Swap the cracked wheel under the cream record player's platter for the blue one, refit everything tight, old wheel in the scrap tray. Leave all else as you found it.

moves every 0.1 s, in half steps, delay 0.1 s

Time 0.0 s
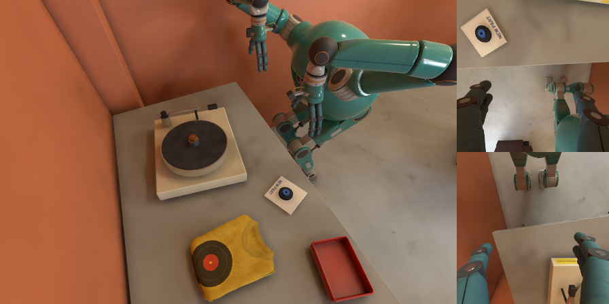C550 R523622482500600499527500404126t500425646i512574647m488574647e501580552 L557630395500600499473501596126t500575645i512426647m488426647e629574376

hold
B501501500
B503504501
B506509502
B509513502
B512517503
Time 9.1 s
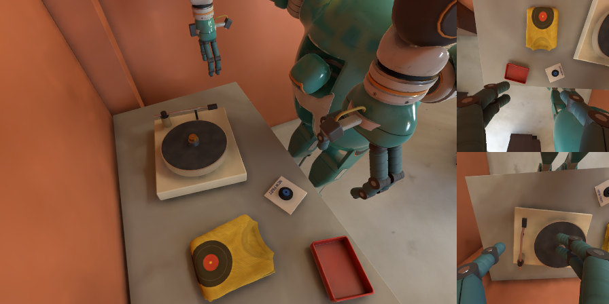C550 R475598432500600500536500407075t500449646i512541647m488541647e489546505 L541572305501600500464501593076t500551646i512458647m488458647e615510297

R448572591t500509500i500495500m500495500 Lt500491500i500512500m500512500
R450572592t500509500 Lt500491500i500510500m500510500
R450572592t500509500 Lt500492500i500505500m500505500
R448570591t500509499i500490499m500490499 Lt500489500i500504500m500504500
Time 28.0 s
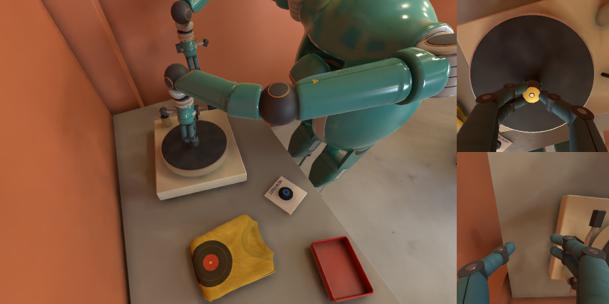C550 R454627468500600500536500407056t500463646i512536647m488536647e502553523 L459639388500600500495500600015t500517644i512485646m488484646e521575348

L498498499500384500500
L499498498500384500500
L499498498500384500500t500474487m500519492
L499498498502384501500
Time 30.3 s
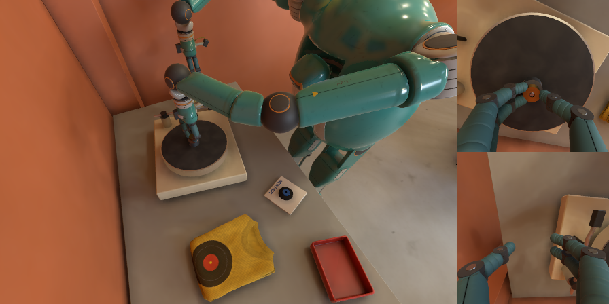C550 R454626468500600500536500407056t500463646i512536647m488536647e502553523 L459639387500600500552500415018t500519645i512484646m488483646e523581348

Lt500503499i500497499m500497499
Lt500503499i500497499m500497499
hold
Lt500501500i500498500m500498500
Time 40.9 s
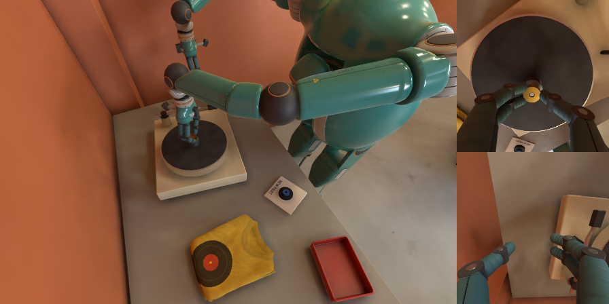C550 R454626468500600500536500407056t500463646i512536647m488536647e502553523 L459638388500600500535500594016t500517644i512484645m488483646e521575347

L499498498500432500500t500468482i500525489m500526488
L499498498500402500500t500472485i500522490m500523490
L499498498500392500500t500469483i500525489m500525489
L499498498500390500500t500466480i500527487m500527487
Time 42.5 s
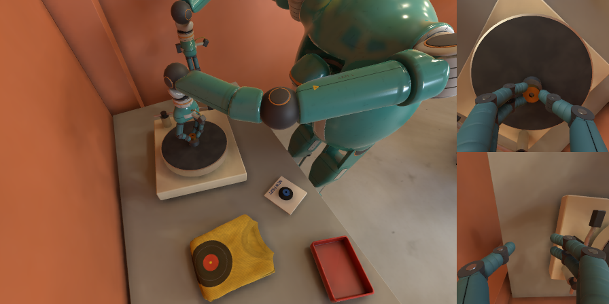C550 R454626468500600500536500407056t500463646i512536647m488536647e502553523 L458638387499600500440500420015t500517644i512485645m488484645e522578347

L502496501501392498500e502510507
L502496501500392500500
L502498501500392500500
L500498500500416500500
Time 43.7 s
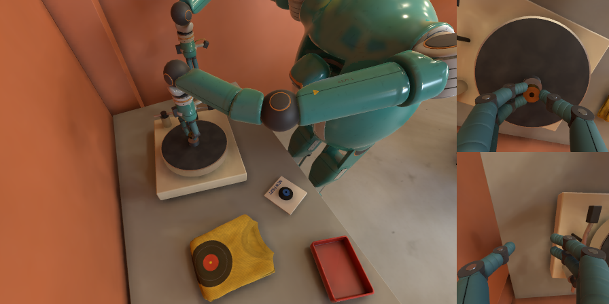C550 R454627463500600500522500402056t500463646i512536647m488536647e498555519 L459634387500600500552500415016t500517644i512484646m488484646e523579346

R503502383499588502500 L561476438500510500500t500485494m500511496
R505502377499594502500e444522418 L578484422500512500500t500484493i500512495m500513495
R507504377500596500500e446518410 L587492416501514498500t500482492i500514494m500514494
R506504379499596502500e452520404 L589496417501514498500t500480491i500515494m500515494
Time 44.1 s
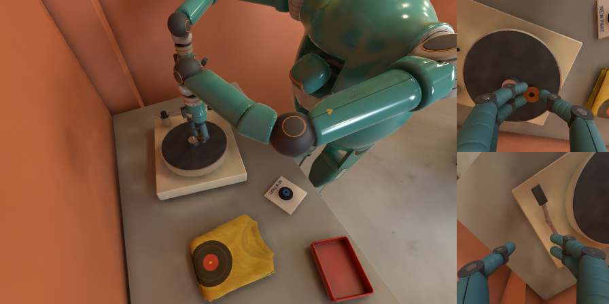C550 R455627437500600500458500409056t500463646i512536647m488536647e486560502 L473629373499600499546500411017t500518644i512484646m488484646e530584322

R505504379499596502500e459522400 L590500415501514498500
R505502377499596502500e467516393 L588498414501514498500e573498400
R507506377500596500500 L590502413501514498500e579488402
R506504381499594502500 L590500415501516498500
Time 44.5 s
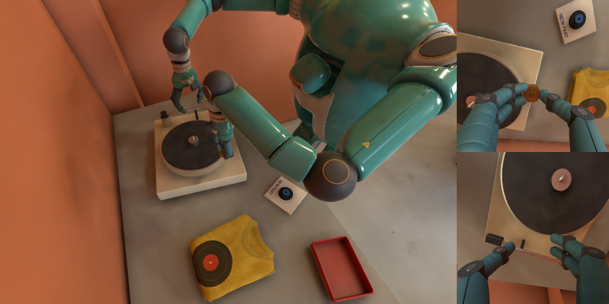C550 R456628411500600500409500458056t500463646i512536647m488536647e479565479 L492629355499600500536500407016t500517644i512484646m488484646e546585300

R504502395499584502500 L588500414501516498500
R504500418499564502500 L588498414501514498500
R502500449499540502500 L587504416501514498500
R501502480499518502500 L587512416501514498500
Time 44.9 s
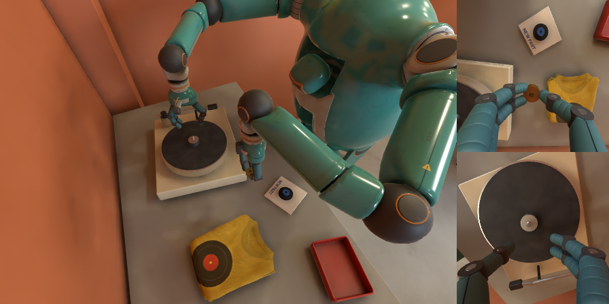C550 R458628390500600501401500512056t500463646i512536647m488536647e478567461 L512629336499600500525500403016t500517644i512484646m488484646e568582283

L583528419501512498500
L577548426500512500500
L565572439498510499500
L548594453498508499500e572520495
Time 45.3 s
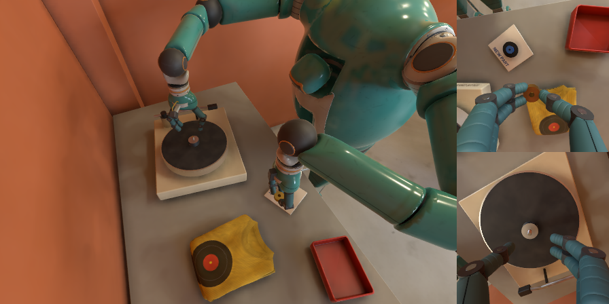C550 R458629389499600500401499517056t500463646i512536647m488536647e478567461 L530637319499600500516500401016t500517644i512484646m488484646e593579276

L532608467500506500500
L519610483
L510598492
L502578499
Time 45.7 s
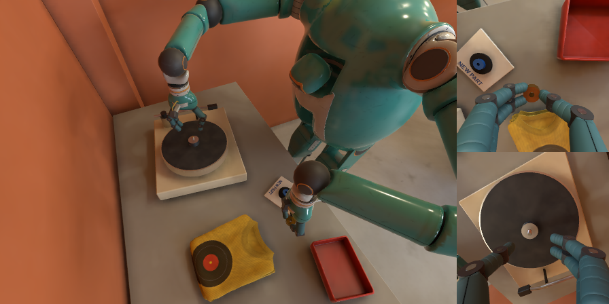C550 R458629389499600500401499517056t500463646i512536647m488536647e478567461 L536657313500600500512500401016t500517644i512484646m488484646e599586277

L500556500
L500536500
L500524500
L500520500
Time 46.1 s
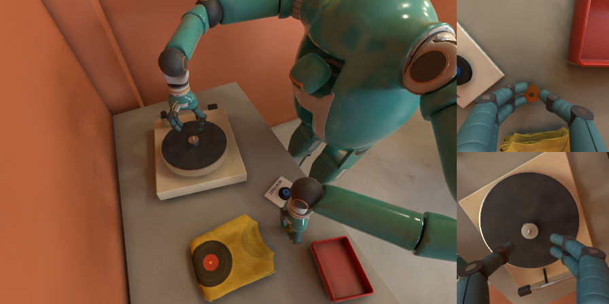C550 R458629389499600500401499516056t500463646i512536647m488536647e478567461 L536670313500600500512500401016t500517644i512484646m488484646e600593279

L501516502
L502516501t500481492i500514495m500514495
hold
hold
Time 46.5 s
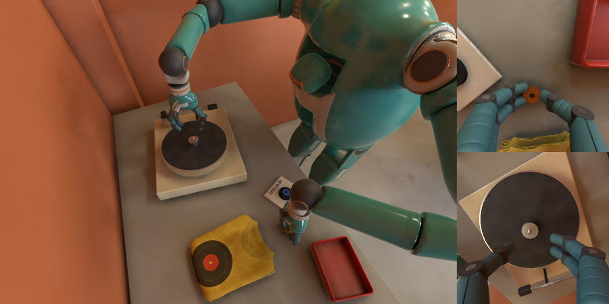C550 R458629389499600500401499516056t500463646i512536647m488536647e478567461 L536672313499600500513500401016t500518644i512485645m488484645e600594279

hold
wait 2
R496496499
hold
hold
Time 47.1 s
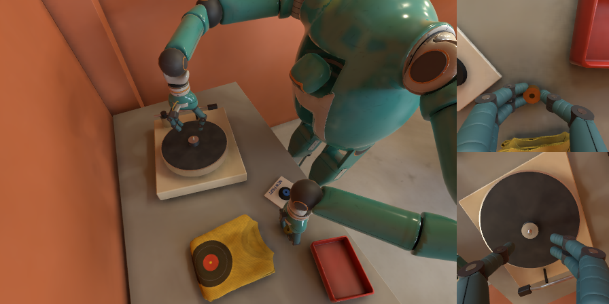C550 R457628389499600500401499517056t500463646i512536647m488536647e478567461 L536672313499600500513500401016t500518644i512485645m488484645e600594279

hold
R505522491 L500506500t500471484i500521491m500522490
R509544484 L500502500t500472485m500521491
R509558484 L500502500t500490497i500507498m500507498
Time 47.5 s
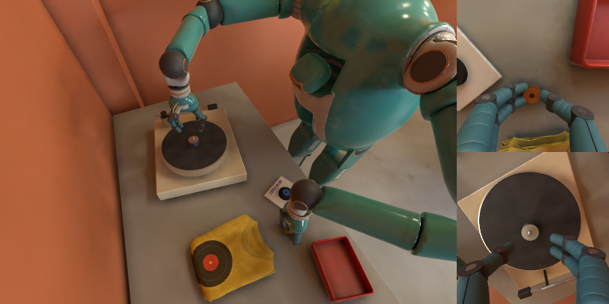C550 R458633388500600500401500517056t500463646i512536647m488536647e478570460 L536672313500600500513500401015t500517644i512485645m488484645e600594279

R505554489 Lt500501500i500499500m500499500
R503546497 Lt500503500i500498500m500498500
R501532498 Lt500504500i500497500m500497500
R500516500 Lt500504500i500496500m500496500
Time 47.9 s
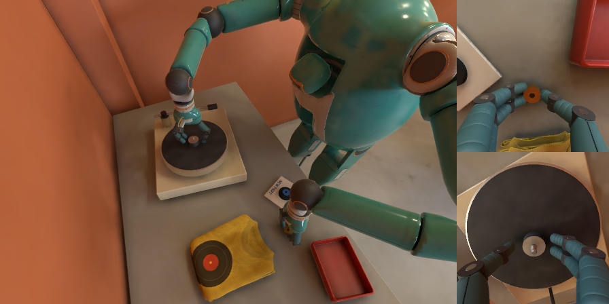C550 R459643386499600500401499517056t500463646i512536647m488536647e479575458 L536672313500600500513500401021t500521645i512482645m488482646e600594279

Lt500505501i500493501m500493501
Lt500506501
Rt500504500i500496500m500496500 Lt500506501
Rt500505500i500495500m500495500 Lt500506501
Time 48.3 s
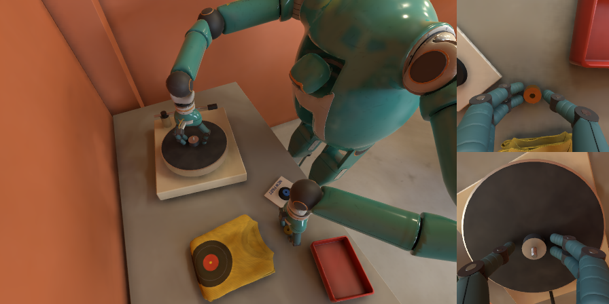C550 R459643386499600500401499517055t500463646i512535647m488535647e479575458 L536672313500600500513500401032t500525645i512476646m488476646e600594279

Rt500505500i500495500m500495500
Rt500505500i500495500m500495500
Rt500505500i500495500m500495500
Rt500505500i500495500m500495500
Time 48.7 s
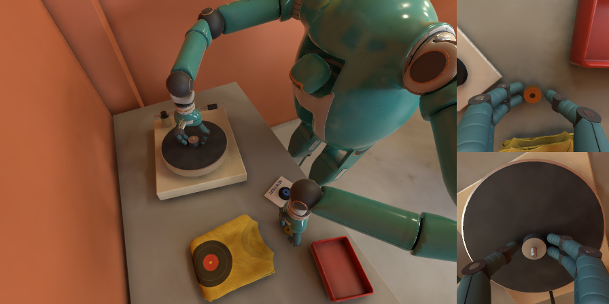C550 R459643386499600500401499517044t500469646i512530647m488530647e479575458 L536672313500600500513500401035t500528645i512476646m488476646e600594279

Rt500506500i500495500m500495500
Rt500506500i500495500m500495500
Rt500506500i500495500m500494500
Rt500506500i500495500m500499500
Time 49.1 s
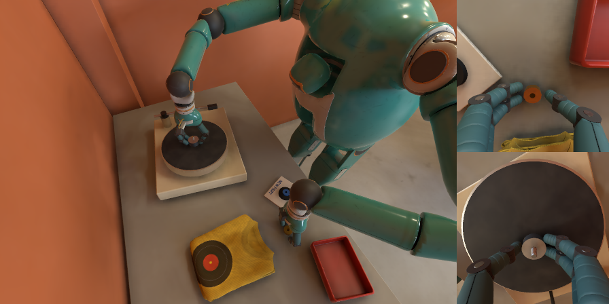C550 R459643386499600500401499517033t500475646i512524647m488526647e479575458 L536672313500600500513500401035t500528645i512476646m488476646e600594279

Rt500501500i500494500
Rt500502499i500499499m500497499 Lt500501500
Rt500519492i500487495m500483494
Rt500532484i500477490m500473490
Rt500533483i500475490m500472489 Lt500500501
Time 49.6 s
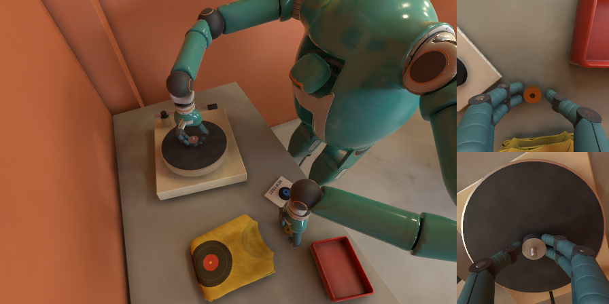C550 R459644386499600500401499516027t500479645i512520646m488524646e479575458 L536672313500600500513500401035t500528645i512476646m488476646e600594279

Rt500534482i500475489m500471488
Rt500536480i500473488m500469487 Lt500496499i500503499m500503499
Lt500499500i500499500m500499500
Rt500535480 L500498500t500502500i500496501m500496501
L499482502i500495501m500495501
L500462500t500505500i500495500m500495500
L500440500t500511500i500488500m500489500
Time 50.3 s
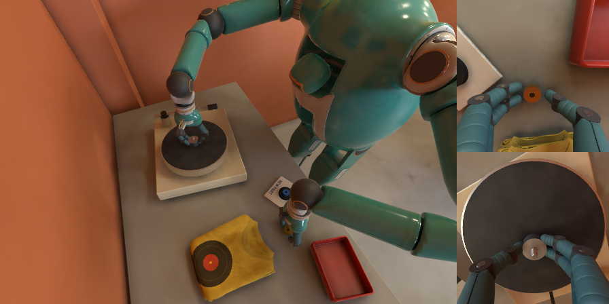C550 R459644386499600500401499516026t500479645i512520646m488524646e479575458 L536669313500600500512500401038t500528646i512473647m488473647e600592279

L500426500t500513500i500487500m500487500
L500430500e497456487
Re498492499 L500442500i500494500
L500468500
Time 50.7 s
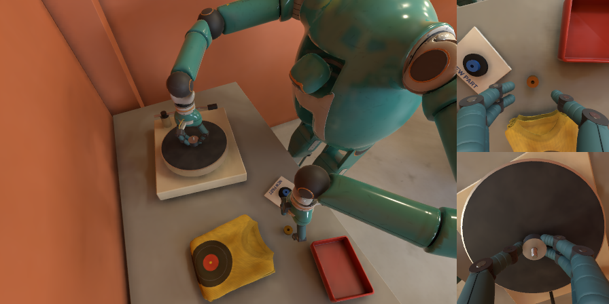C550 R459644386499600500401499517026t500479645i512520646m488524646e479575458 L536655313499600500513500401062t500541646i512461647m488461647e600583276

L500490500
Rt500537479i500472487m500467486
hold
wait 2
R500478500
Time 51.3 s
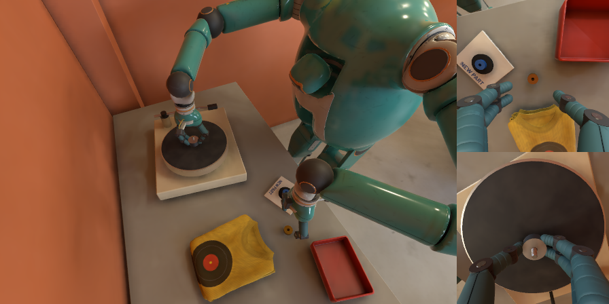C550 R459644386499600500401499517026t500479645i512520646m488524646e479574458 L536652313500600500513500401065t500542646i512460647m488460647e600582276

R500456500
R499436498t500540475i500469485m500464483
R501432498t500541474i500468484m500462482
R500428500
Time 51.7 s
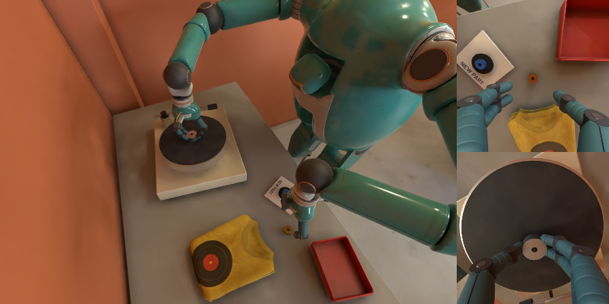C550 R459633386499600500401499517025t500480645i512520646m488524647e478569459 L536652313500600500513500401065t500542646i512460647m488460647e600582276

R502430501
R504434509
R507440527
R515454560e499472564
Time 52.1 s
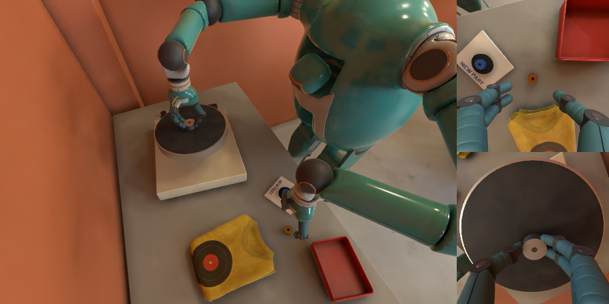C550 R460620389499600500401499516025t500480645i512520646m488524647e477563462 L536652313500600500513500401065t500542646i512460647m488460647e600582276

R525474590e503480594
R529488606e510488607
R531494606e518490607
R529496604501500498500e525486604
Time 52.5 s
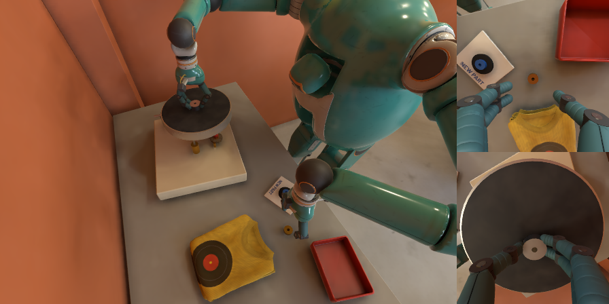C550 R465617407499600500401499516025t500480645i512520646m488524647e478560478 L536652313500600500513500401065t500542646i512460647m488460647e600583276

R529496604e534484603
R529494604e541482600
R529492606e550476597
R529496606e559474595
